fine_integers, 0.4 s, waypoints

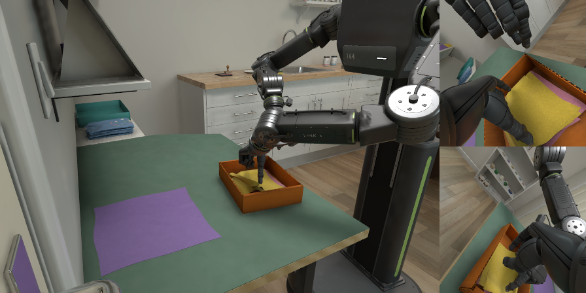R 399 -32 117, 21 5 -98, 6 100 7, 8, tips 12 25 104, 13 54 106, 6 37 62, -8 33 55, -18 32 50. L 491 -7 47, 5 -1 -100, 6 100 0, 61, tips 12 11 103, 13 -89 103, 6 -36 62, -8 -34 56, -18 -32 50. Base. Camera 848 669 435, -32 -87 -37, -94 35 -1
39893,-3194,11743,987,29258,863,768,1246,2488,10412,1281,5360,10560,560,3672,6235,-798,3346,5543,-1828,3223,4970,49146,-655,4673,921,30852,-61,6082,1233,1058,10320,1292,-8922,10338,560,-3647,6199,-816,-3371,5581,-1752,-3250,5040,0,0,0

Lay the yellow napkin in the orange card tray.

39886,-3193,11745,986,29257,863,812,1230,2529,10399,1202,5387,10517,558,3675,6248,-805,3424,5473,-1816,3223,4980,49039,-813,3450,925,30859,-68,6121,1238,1064,10348,1287,-8927,10335,558,-3645,6206,-818,-3375,5578,-1773,-3295,4983,5,2,0
